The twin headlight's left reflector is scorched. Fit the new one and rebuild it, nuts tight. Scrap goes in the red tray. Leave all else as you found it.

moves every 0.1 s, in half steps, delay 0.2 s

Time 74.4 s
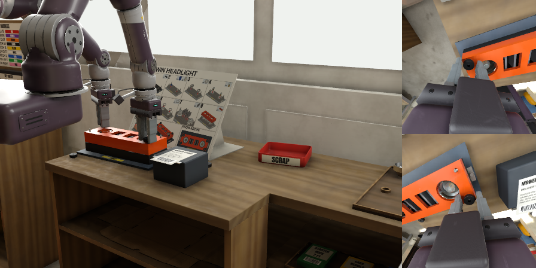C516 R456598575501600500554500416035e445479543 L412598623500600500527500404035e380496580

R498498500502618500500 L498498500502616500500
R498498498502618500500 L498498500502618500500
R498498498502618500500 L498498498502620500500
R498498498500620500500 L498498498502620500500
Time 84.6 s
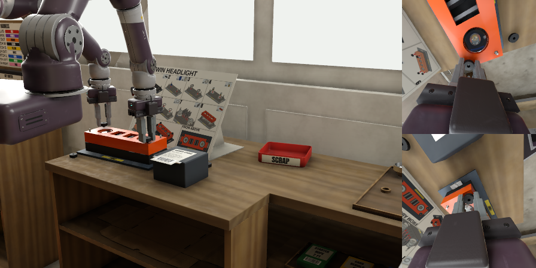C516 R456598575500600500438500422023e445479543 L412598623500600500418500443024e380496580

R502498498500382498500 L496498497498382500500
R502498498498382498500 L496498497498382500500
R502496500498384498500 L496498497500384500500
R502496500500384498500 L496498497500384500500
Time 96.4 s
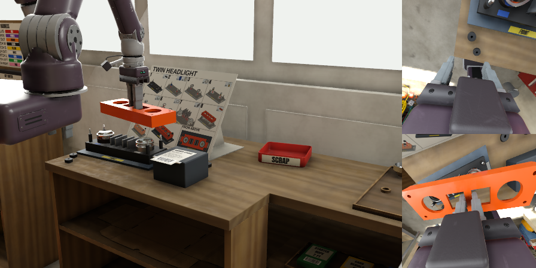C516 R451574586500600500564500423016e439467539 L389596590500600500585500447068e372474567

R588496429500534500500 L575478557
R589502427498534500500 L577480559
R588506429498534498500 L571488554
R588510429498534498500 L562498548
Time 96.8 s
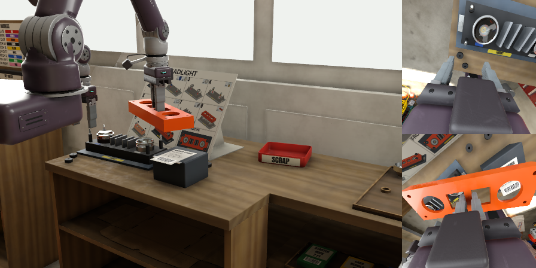C516 R471574571499600501543501410016e449464530 L406591603499600500585500447068e378479570

R588514429498536498500 L544508535
R586518430498534498500 L521516516
R584522432498534498500 L506514503
R584528432500534498500
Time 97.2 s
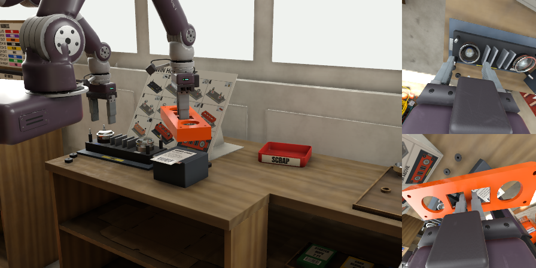C516 R490577557499600500518500402016e461466524 L416593611499600499585500447068e383487573

R581534434500534498500
R581540434498536498500 L496498499
R576550439498534498500
R569560444500534498500
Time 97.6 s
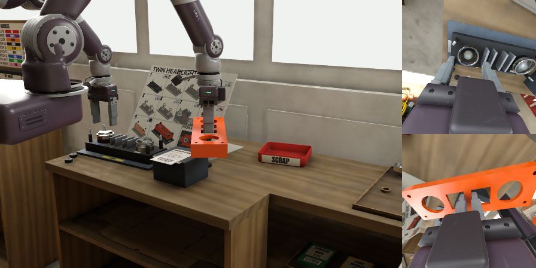C516 R508585543499600500493500400016e473473517 L416593611500600500585500447068e383488573

R550562458500530498500
R529562475500524498500
R510556488500514498500
R501550494
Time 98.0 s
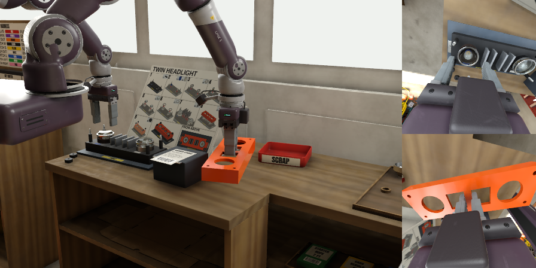C516 R520599534499600500471500404016e483485514 L417593611500600500585500447068e383488573

R498544498
R496536497
R498526500
R498518500
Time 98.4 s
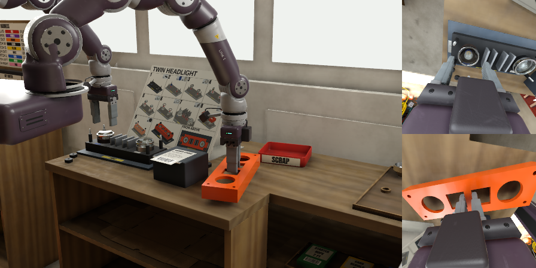C516 R520609534500600500469500405016e486493515 L416594611500600500585500447068e383488573

R498508500
hold
hold
R498498500
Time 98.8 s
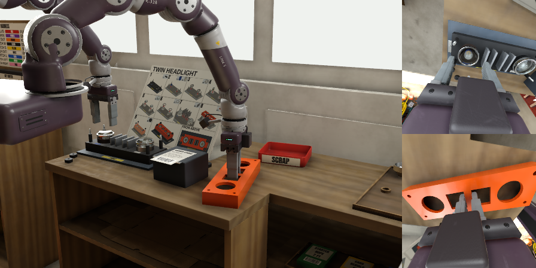C516 R520611534500600500469500405016e487495515 L416594611500600500585500447068e383488573

hold
hold
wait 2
R498498498500500500521
hold
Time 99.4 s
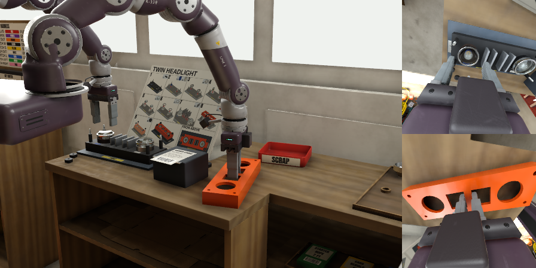C516 R520611534500600500469500405016e487495515 L416594611500600500585500447068e383488573

hold
R496498499
R496492499 L496506499
R494480499 L496520501
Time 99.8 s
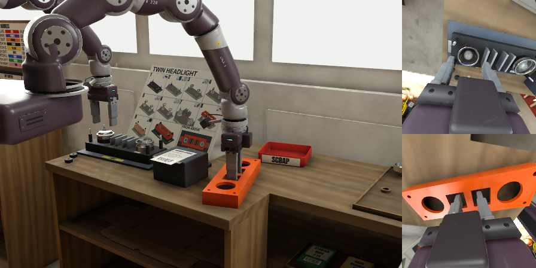C516 R520612534500600500469500405037e487496515 L416594611500600500585500447068e383488573

R494468499 L496530501
R496454499 L496532501
R496452497 L498526502
R498462498 L498518498
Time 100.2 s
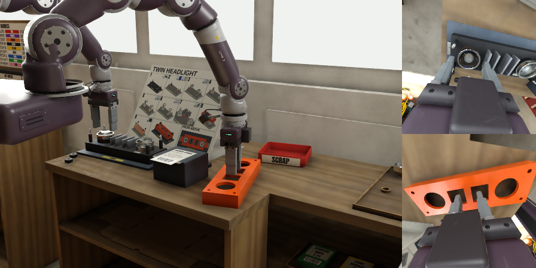C516 R520605534500600500469500405037e485490515 L416599611500600500585500447068e384492574

R498478498 L498512498
R498490500
hold
hold
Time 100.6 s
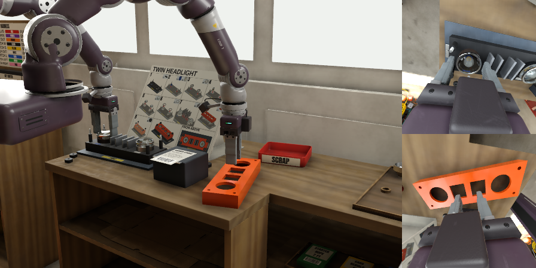C516 R520600534500600500469500405037e484486514 L416603611500600500585500447068e384495575

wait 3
R496496499
hold
hold
R496498499
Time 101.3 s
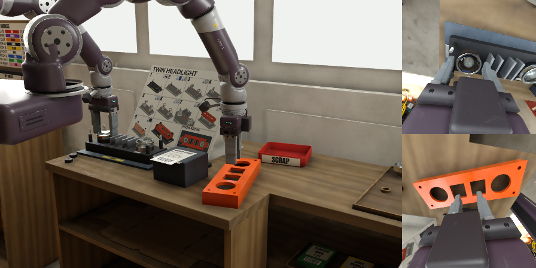C516 R520600534500600500469500405037e484486514 L416603611500600500585500447068e384495575

hold
L496498499500500500460
L496498499500500500460
L496498497500500500460
L498498498
hold
L498498500500500498460
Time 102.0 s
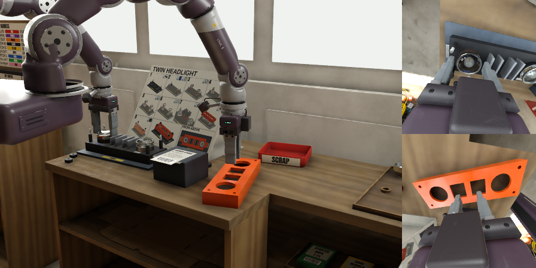C516 R520600534500600500469500405037e484486514 L416603611500600500585500447068e384495575

L496498499500500498490
L496490499500500500490
L498478498500500500490
L498464498
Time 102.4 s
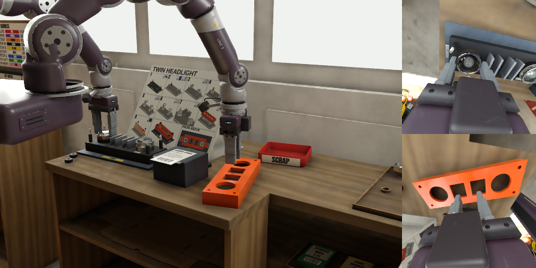C516 R520600534500600500469500405037e484486514 L416603611500600500585500447058e384494575

L495452493
L490460466
L486476432
L490496411
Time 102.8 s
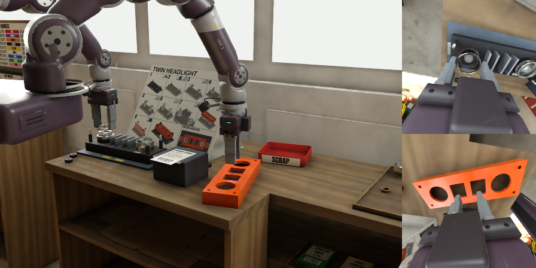C516 R520600534500600500469500405037e484486514 L416594610501600501585500447058e382486572

L498510398
L511522396
L522528400
L539534408
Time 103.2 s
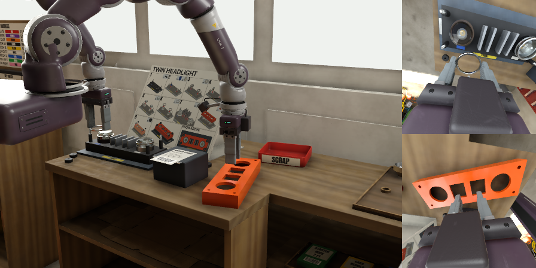C516 R520600534500600500469500405037e484486514 L415594591500600501585500447058e385480562

L552540414
L560544426
L565548435
L556550451
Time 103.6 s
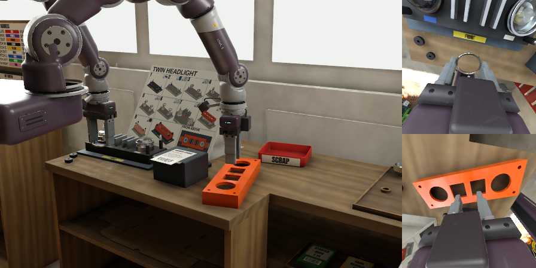C516 R520600534500600500469500405037e484486514 L424603572499600501585501447058e395486552

L541552467
L521544484
L505534495
L498526500
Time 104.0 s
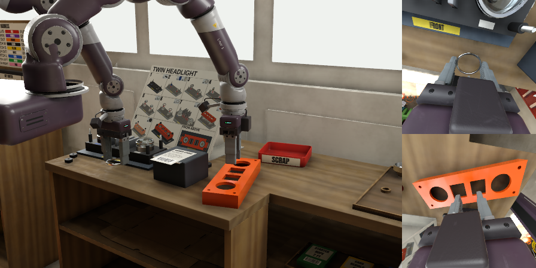C516 R520600534500600500469500405037e484486514 L435612563499600500585501447058e401495548

L498516500
L498508500
hold
hold
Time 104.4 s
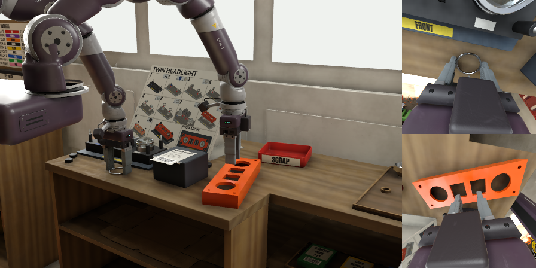C516 R520600534500600500469500405037e484486514 L435618562500600500585500447058e403501548

hold
L498498500
hold
hold
hold
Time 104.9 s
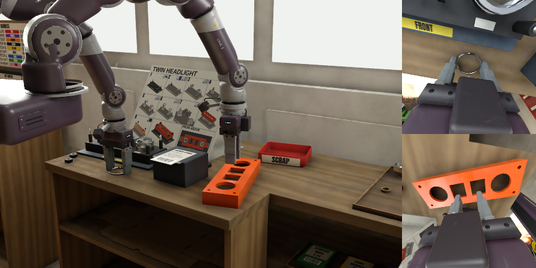C516 R520600534500600500469500405037e484486514 L436618562500600500585500447058e403500548

L498498500500500500510
L498498500500500500509
hold
L496488499
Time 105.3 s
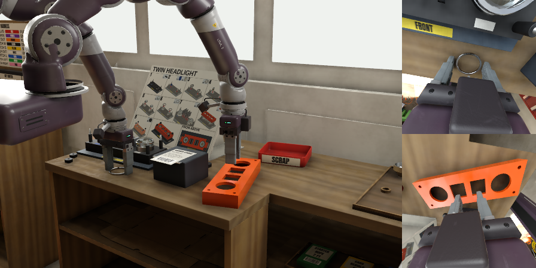C516 R520600534500600500469500405037e484486514 L436618562500600500585500447067e403500548

L495468503
L488448522
L477432549
L469432570
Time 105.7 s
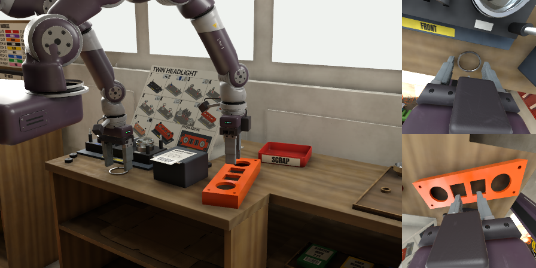C516 R520600534500600500469500405037e484486514 L435612565500600500585500447067e401495549

L464438583
L461446590
L459454592
L458458594
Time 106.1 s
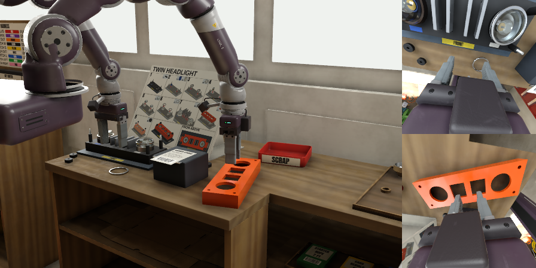C516 R520600534500600500469500405037e484486514 L428599582501600500585499447067e392485558

L458466596
L460476594
L461488588
L470502564
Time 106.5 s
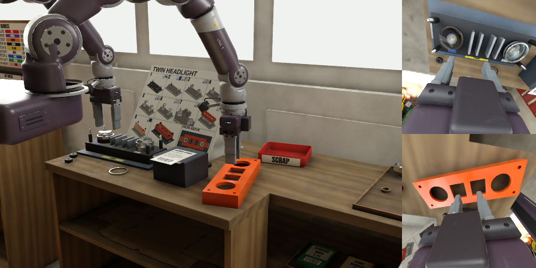C516 R520600534500600500469500405037e484486514 L420592602501600500585499447067e385484568

L484514534
L492514511
L495506503
hold
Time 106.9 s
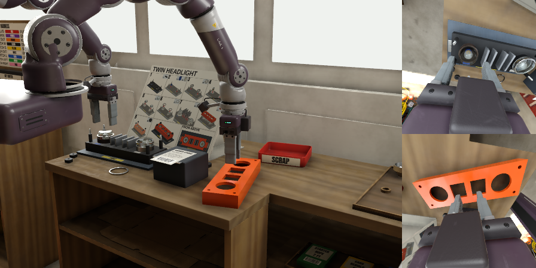C516 R520600534500600500469500405037e484486514 L416594611500600500585500447067e383488573

hold
L498500498
L498510498
L498524500
L498532500
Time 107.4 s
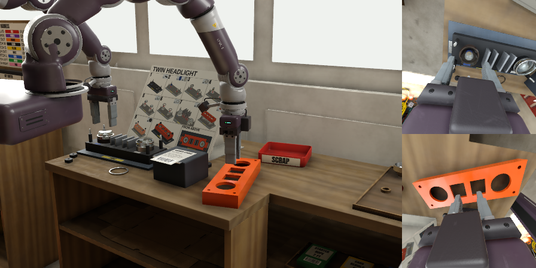C516 R520600534500600500469500405037e484486514 L416594611500600500585500447067e383489573

L498532500
L496526497
L496522497
L496518497
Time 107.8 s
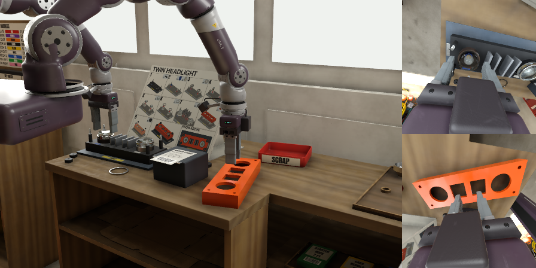C516 R520600534500600500469500405037e484486514 L416601611500600500585500447067e384494575

L498512500
hold
hold
hold
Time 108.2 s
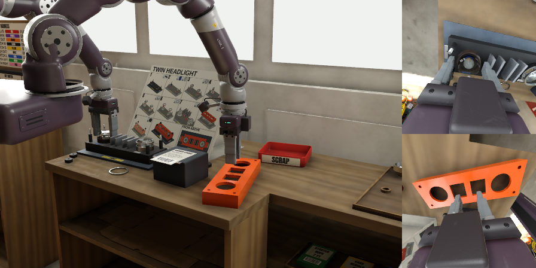C516 R520600534500600500469500405037e484486514 L416605611500600500585500447067e384497575

L496498497500500500460
L496500499500500500460
L498500500500500500460
L498500500500500500490
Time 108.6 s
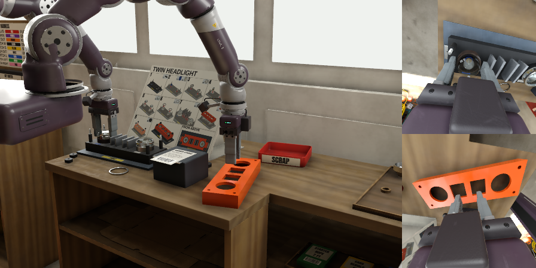C516 R520600534500600500469500405037e484486514 L416605611500600500585500447057e384496575

L498498500500500500490
L498490500500500500490
L498476498
L496456497
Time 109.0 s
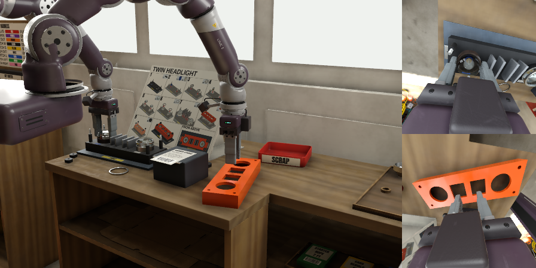C516 R520600534500600500469500405037e484486514 L416604611500600500585500447057e384496575

L497438495
L495430483
L494436466
L491468437
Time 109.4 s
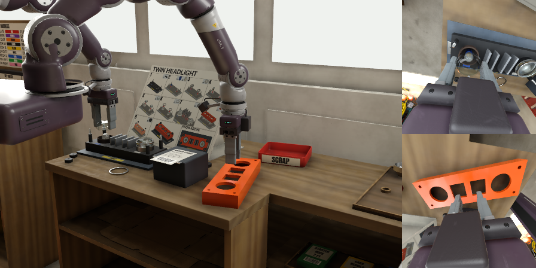C516 R520600534500600500469500405037e484486514 L416595611500600500585500447057e383490573

L490504413
L489536404
L490554409
L490568421
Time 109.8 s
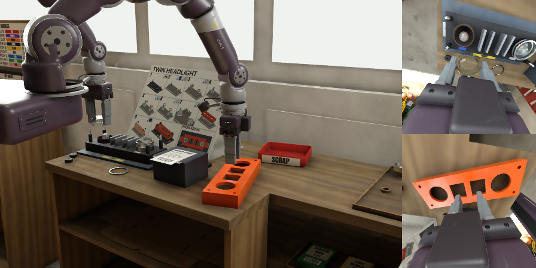C516 R520600534500600500469500405037e484486514 L414592593499600501585501447057e383479564

L492576433
L492574454
L495564475
L496548489
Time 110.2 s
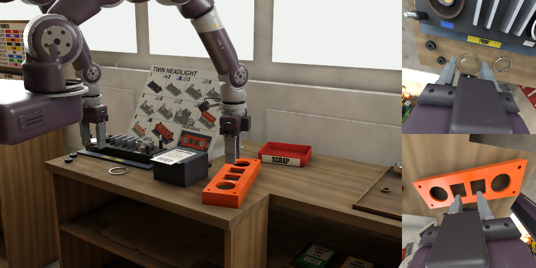C516 R520600534500600500469500405037e484486514 L413608579499600500585501447057e389487561

L499532496
L498520500
L498514500500500498500
hold
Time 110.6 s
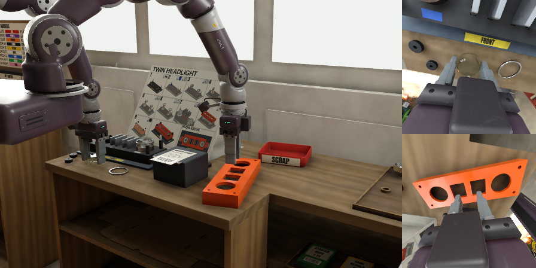C516 R520600534500600500469500405037e484486514 L413616578499600500585500447057e391494561

hold
hold
L498498500
hold
hold
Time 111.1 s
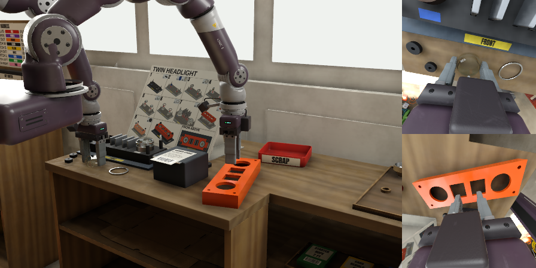C516 R520600534500600500469500405037e484486514 L413617578500600500585500447057e391495561

hold
L498498500500500500510
hold
hold
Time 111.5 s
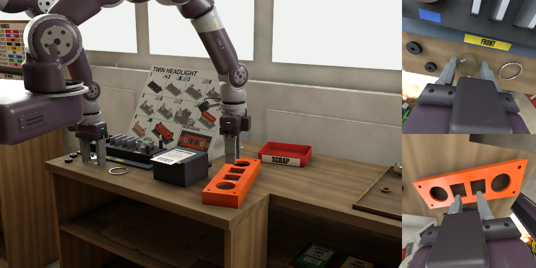C516 R520600534500600500469500405037e484486514 L413617578500600500585500447063e391495562

hold
L496498497
L496486497
L496468499
L498446512
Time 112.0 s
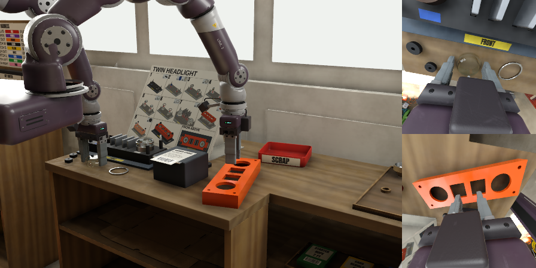C516 R520600534500600500469500405037e484486514 L413616578500600500585500447067e391495562

L501428529
L503426551
L503434572
L504446586
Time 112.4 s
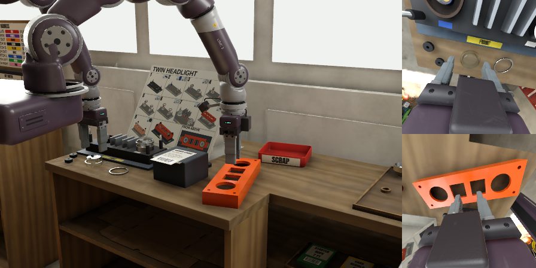C516 R520600534500600500469500405037e484486514 L414602584500600500585500447067e387484562

L507454595
L506468589
L504480578
L501498551
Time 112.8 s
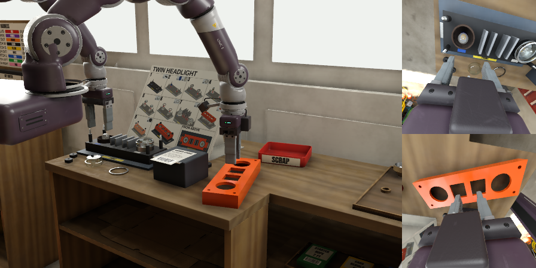C516 R520600534500600500469500405037e484486514 L415593601500600499585500447067e383483568

L500512524
L499512508
hold
hold
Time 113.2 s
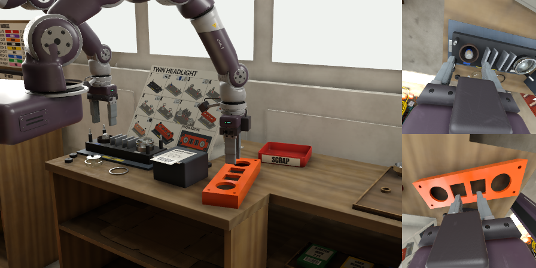C516 R520600534500600500469500405037e484486514 L416594611500600499585500447067e383488573

L496498497500500500469
hold
hold
hold
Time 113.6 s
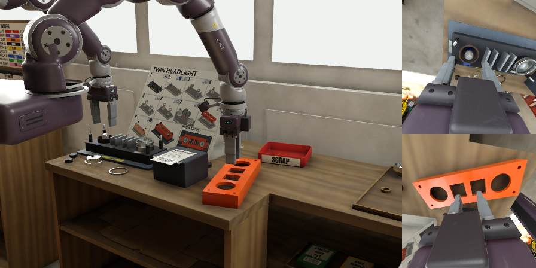C516 R520600534500600500469500405037e484486514 L416594611500600499585500447049e383488573

L498500500
L498512500
L498528500502500498500
L498538498
L498538498
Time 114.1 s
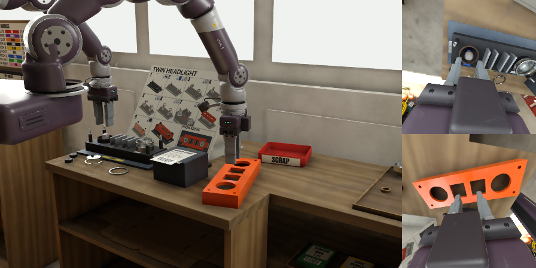C516 R520600534500600500469500405037e484486514 L416596611500600500585500447036e383490574

L496532499
L496522499
L498510500
hold
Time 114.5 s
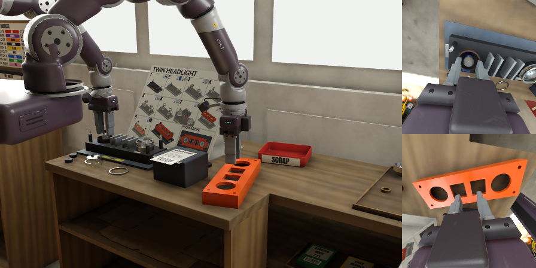C516 R520600534500600500469500405037e484486514 L416604611500600500585500447036e384496575

hold
L496498497500500500497
L496498497500500500496
hold
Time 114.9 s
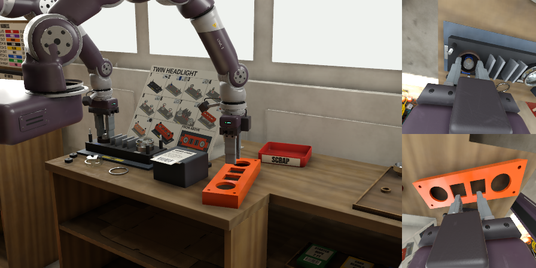C516 R520600534500600500469500405037e484486514 L416605611500600500585500447033e384496575

L498498500500500500497
hold
L498498500500500500497
hold
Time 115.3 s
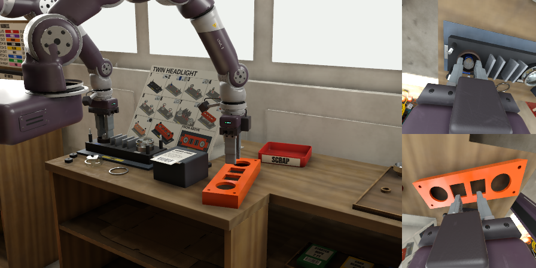C516 R520600534500600500469500405037e484486514 L416605611500600500585500447029e384496575

L496498497500500500497
hold
hold
L498498500
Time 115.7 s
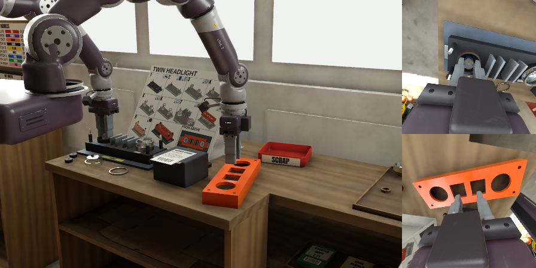C516 R520600534500600500469500405037e484486514 L416605611500600500585500447024e384496575

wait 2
L496498499500500498490
L496498499500500498490
L498500500500500500490
L498504498
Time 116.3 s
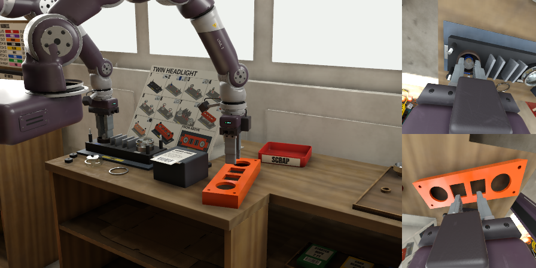C516 R520600534500600500469500405037e484486514 L416605611500600500585500447024e384496575

L498506498
L498508498
L498512500
L498514500500496500500
